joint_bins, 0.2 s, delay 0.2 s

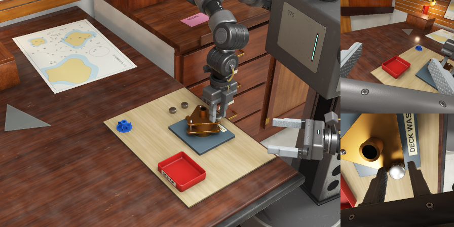R joints 111 -7 -106 92 -70 19 87, 463 49 100, 0 1 -100, -97 -22 0, 35. L joints 6 52 33 131 -60 6 -101, 481 351 255, 74 -66 -11, -67 -74 -5, 110. Torso joints 618. Base. Camera 1146 1081 1065, -35 -71 -62, -90 44 1

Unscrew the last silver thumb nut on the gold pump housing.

128 128 128 128 127 128 218 81 128 128 128 128 128 128 128 255 128 128 128 128
